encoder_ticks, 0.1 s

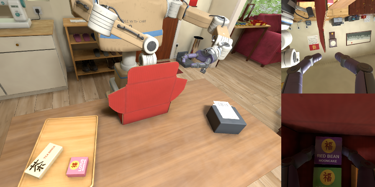R joints 94 -5 -116 80 -63 -18 -95, 475 -48 844, 42 1 -91, 1 -100 0, 50, tips 0 -33 146, 0 33 146. L joints 81 43 -93 87 3 34 -14, 515 63 1099, 21 -98 -5, 98 21 6, 28, tips 0 23 146, 0 -22 146. Torso joints 494. Base. Camera 908 -340 1353, -68 36 -64, 39 92 9
3121,1991,732,2961,1333,1848,971,50,0,-33,146,0,33,146,2967,2534,989,3033,2077,2433,1889,28,0,23,146,0,-22,146,494,0,0,2048

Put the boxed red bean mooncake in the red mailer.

3122,1992,732,2961,1333,1849,971,35,0,-21,143,0,15,142,2967,2534,989,3033,2077,2433,1889,28,0,23,146,0,-22,146,494,0,0,2048
